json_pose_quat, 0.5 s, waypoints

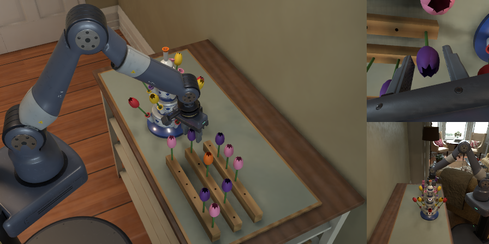R 468 -282 143, 13 0 -99, 1 100 0, 46. Base. Camera -223 -837 1075, 54 47 -70, 65 -76 0
{"arm": {"position": [0.468, -0.282, 0.143], "rotation": [0.067, 0.005, 0.998, 0.001], "gripper": 0.046}, "base": [0.000, 0.000, 0.000]}

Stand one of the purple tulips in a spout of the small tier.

{"arm": {"position": [0.467, -0.282, 0.141], "rotation": [0.067, 0.005, 0.998, 0.000]}}
